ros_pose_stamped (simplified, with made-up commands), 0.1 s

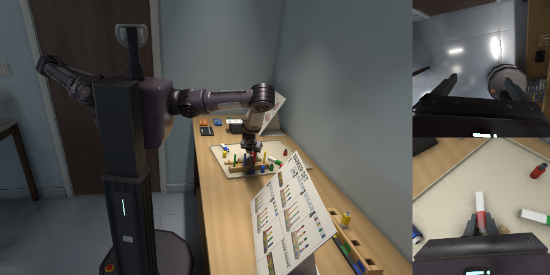R 389 -525 22, 56 -19 -81, -32 -95 0, 20. L 405 380 94, 0 0 -100, 0 -100 0, 110. Base. Camera -942 -461 706, 90 14 -41, 17 -99 2
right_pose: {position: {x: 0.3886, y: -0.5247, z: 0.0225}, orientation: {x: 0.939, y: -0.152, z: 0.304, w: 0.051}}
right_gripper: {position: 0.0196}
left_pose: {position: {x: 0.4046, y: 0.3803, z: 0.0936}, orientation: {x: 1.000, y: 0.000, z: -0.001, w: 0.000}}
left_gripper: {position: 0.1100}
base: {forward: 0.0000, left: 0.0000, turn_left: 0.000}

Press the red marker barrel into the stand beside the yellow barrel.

right_pose: {position: {x: 0.3889, y: -0.5249, z: 0.0222}, orientation: {x: 0.939, y: -0.152, z: 0.304, w: 0.051}}
right_gripper: {position: 0.0094}
left_pose: {position: {x: 0.4048, y: 0.3801, z: 0.0936}, orientation: {x: 1.000, y: 0.000, z: -0.001, w: 0.000}}
